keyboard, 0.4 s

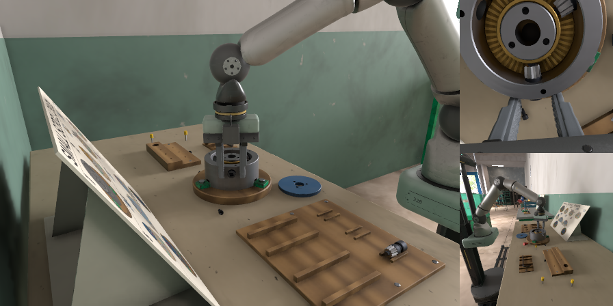R -1 276 637, 0 100 2, 100 0 0, 34. Camera 348, -1 35 94, 100 2 0

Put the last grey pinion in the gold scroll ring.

> d16 r32 s11 q9
